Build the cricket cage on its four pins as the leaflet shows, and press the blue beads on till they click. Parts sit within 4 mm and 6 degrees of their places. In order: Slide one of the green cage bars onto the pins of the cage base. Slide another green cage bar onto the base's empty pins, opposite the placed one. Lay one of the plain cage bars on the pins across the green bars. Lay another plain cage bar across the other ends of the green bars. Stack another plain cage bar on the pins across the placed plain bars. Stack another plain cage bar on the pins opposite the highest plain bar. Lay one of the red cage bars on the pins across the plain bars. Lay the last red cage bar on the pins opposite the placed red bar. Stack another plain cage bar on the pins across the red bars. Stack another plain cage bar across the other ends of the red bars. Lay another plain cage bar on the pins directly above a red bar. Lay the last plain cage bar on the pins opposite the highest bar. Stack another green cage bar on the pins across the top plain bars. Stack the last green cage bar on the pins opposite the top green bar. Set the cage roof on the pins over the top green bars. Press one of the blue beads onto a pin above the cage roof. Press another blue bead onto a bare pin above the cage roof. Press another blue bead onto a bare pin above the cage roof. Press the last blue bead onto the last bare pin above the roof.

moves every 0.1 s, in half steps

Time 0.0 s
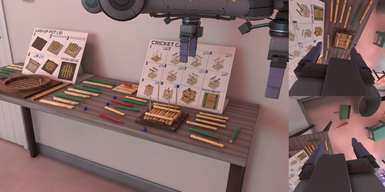C522 R581553404500600500455500410094e491499400 L545559504500600500455500410094e456505521

R500500500500500500460 L500500500500500500460
R492504498500496500460 L500502496500504500460
R479508495500492500460 L499504489500510500460
R455518488500482500500 L497510479500522500500
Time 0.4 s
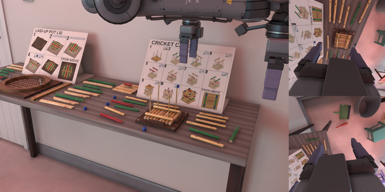C522 R578554404500600500460500408083e488500400 L545559502500600500450500413094e457505521

R429528482500470500460 L498516467500536500500
R408538478500462500460 L498518458500544500500
R398540476500458500467 L498518455500546500460
R395542475500456500500 L500520454500546500461
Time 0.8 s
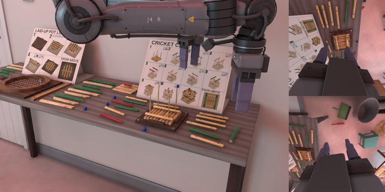C522 R557562399501600500489500401051e470510399 L544563493500600501425500434054e459506524

R394542474501456502500 L500520454500546500500
R394542474499456503500 L498520455498548501500
R395542475498454501500 L498520455498548501500
R394542474500454500500 L499520453499546498500
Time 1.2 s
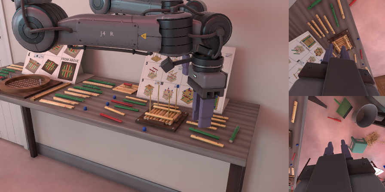C522 R537570394500600500519500402028e447515399 L544567484499600500408500462028e463508525

R394542474501456502500 L499520453499546498500
R395542475501456502500 L498520455500548500500
R396542473500456500500 L498520455500548500500
R394542474500456500500 L498520455498546501500
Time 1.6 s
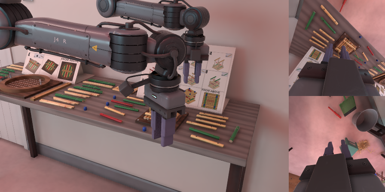C522 R513579388500600500551500414028e426514400 L544572474500600501400500498028e470510526

R394542474500456500500 L497520454498546501500
R400540475500458500500 L499518453500546500500
R408538478500460500500 L499518457500544500500
R434536484500472500500 L501516468500534500500
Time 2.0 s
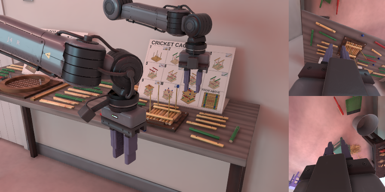C522 R489589382500600500578500438028e408509394 L543577463500600500406500535028e476512524

R466534491500488500500 L500514479498520501500
R490524499 L502508492498510501500
hold
R500502500501500502500
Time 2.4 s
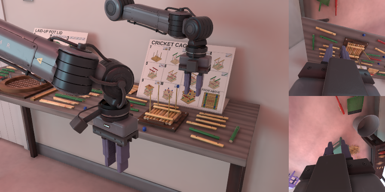C522 R487593381500600500580500440028e405507388 L543578462499600500409500542028e478513522

hold
R501500502500500500500
hold
hold
B500500502
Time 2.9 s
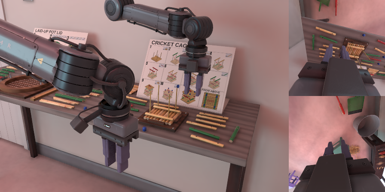C522 R487593382500600500580500440028e405508388 L543578462499600500409500541028e478512522

B501499507
B501498513
R501500497 B502497520
B503497527
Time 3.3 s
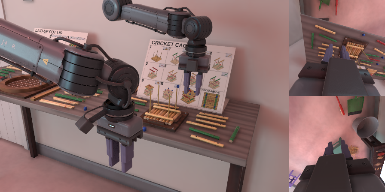C522 R490593382500600500582500443028e408508385 L543578464499600500407500538028e475512522

B503496534
B504495540
B505494546
B505493551
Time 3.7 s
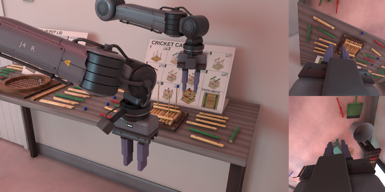C522 R498593383500600500588500452028e418508377 L543578470499600500404500528028e468512521

B505493556
B506492561
L500500500 B507492565
B507491569
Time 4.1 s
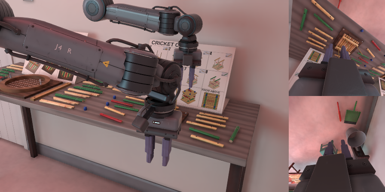C522 R513593388500600500596500471028e434508367 L539578482500600500400500508028e457512517

B507491573
B508491576
B508490579
B508490580
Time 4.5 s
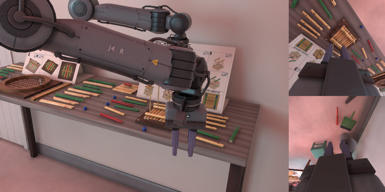C522 R527593396500600500600500491028e458508358 L534578494500600499401500488028e444512510

B508490581
B509489582
B509489583
B509490583
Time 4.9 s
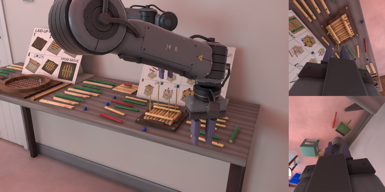C522 R544593411500600500598500519028e484508356 L523578507500600499408500460028e433512499

B508490582
B508490580
B508490578
B508491576
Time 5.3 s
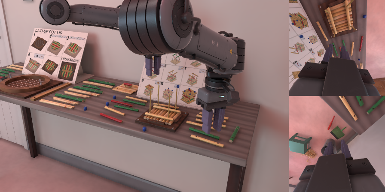C522 R554593428500600500590500543028e510508360 L510578516500600499421500439028e425512486

B507491573
B507491569
B507492565
B506492561
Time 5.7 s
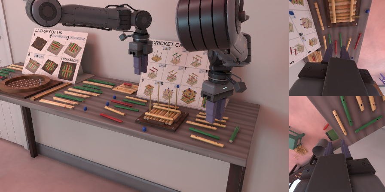C522 R559593445500600500579500561028e531508368 L497578521500600499436500423028e421512473

B506493556
B505494551
B504494545
B504495539
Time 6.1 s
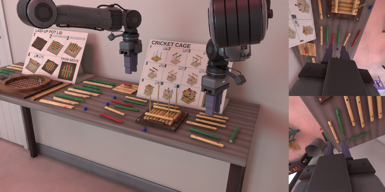C522 R561593458500600500568500573028e545508377 L487578523500600499449500414028e420512464

B503496533
B503496527
B502497520
B501498513
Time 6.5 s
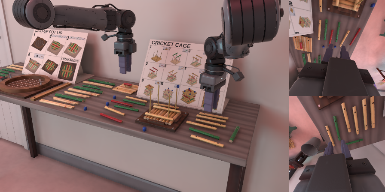C522 R561593464500600500562500579028e552508383 L482578523500600499457500410028e420512458

B500499507
hold
hold
hold
R500502500 L500502500
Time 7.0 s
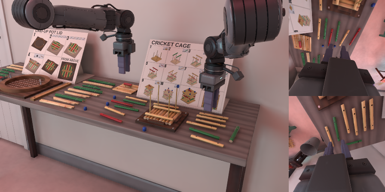C522 R561593465500600500561500579028e553508384 L481578523500600499458500409028e420512458

R500512500e500512500 L500512500e500512500
R500528500e498530501 L500528500e500528500
R500540500e500540500 L500540500e500540500
R500544500e503542501 L500544500e500542500
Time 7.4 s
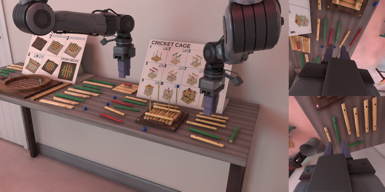C522 R561599465500600500561500579028e553513384 L481584523500600499458500409028e420518458

R500542500e502542499 L500542500e500542500
R500532500e495538498 L500532500e501538497
L500514500
hold
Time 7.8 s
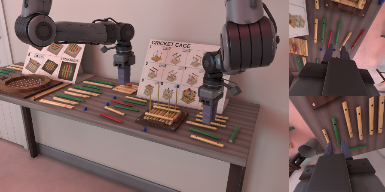C522 R561606465500600500561500579028e553520384 L481591523500600499458500409028e420525458

hold
hold
R500502500
hold
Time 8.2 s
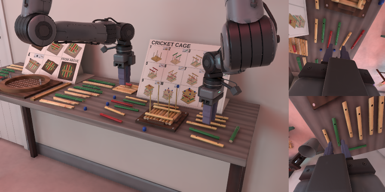C522 R561606465500600500561500579028e553520384 L481591523500600499458500409028e420525458

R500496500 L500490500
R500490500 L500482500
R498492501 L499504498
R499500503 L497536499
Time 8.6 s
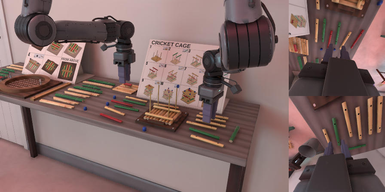C522 R561604465500600500561500579028e552520384 L481589522500600500458500409028e420525457

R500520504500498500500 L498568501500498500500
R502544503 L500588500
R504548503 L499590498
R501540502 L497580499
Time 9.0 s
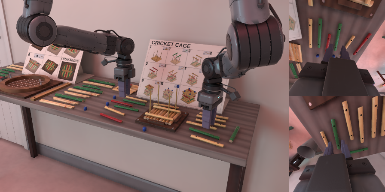C522 R561612466500600500560500580028e558520386 L481607522500600499458499409028e419526463

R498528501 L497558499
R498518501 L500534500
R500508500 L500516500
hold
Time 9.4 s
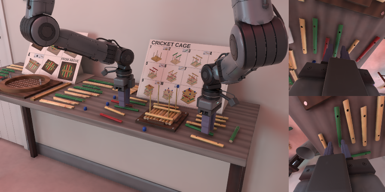C522 R561616466500600500560500580028e560521388 L481616522500600499459499409028e420526466

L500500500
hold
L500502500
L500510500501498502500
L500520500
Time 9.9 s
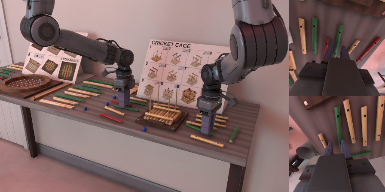C522 R561616466500600500560500580028e560520387 L481617522500600500459500409028e420526466

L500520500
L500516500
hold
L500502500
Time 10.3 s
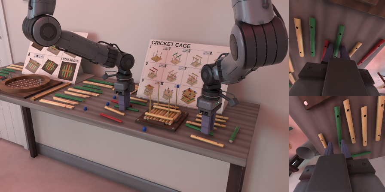C522 R561616466500600500560500580028e560520387 L481620522499600500459500409028e421526468

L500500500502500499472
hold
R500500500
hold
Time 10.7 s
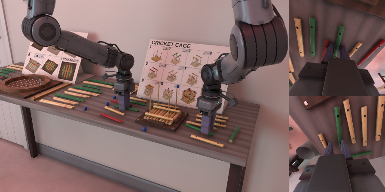C522 R561616466500600500560500580028e560520387 L481620522500600501459501409023e420526468

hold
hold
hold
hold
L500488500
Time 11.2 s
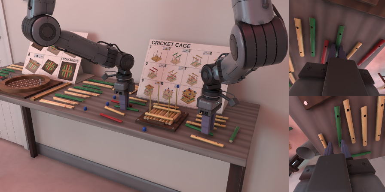C522 R561616466500600500560500580028e560520387 L481620522500600501459501409012e420526468

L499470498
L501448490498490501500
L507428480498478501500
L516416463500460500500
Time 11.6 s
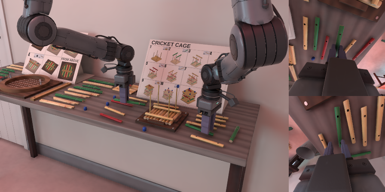C522 R561616466500600500560500580028e560520387 L481612521500600500464500407012e418525463

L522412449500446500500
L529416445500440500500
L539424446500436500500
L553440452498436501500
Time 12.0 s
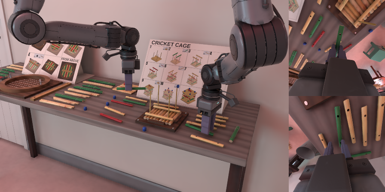C522 R561616466500600500560500580028e560520387 L488591509500600501511501401012e412524461

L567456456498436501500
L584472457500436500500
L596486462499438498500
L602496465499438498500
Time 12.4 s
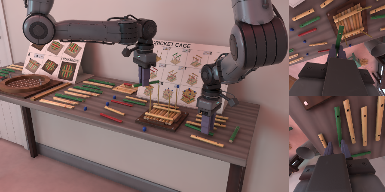C522 R561616466500600500560500580028e560520387 L505584500500600501556501417012e420527475

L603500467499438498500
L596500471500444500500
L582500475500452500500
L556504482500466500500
